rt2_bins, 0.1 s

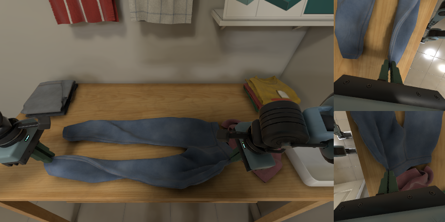R 429 -204 89, 21 6 -98, 97 12 22, 2. L 432 361 83, 8 -14 -99, -100 -7 -7, 7. Base. Head 0 45. Camera 193 0 520, 71 0 -71, 0 -100 0

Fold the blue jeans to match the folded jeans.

0 128 127 128 132 128 120 253 128 128 129 127 128 127 236 128 128 128 128 128
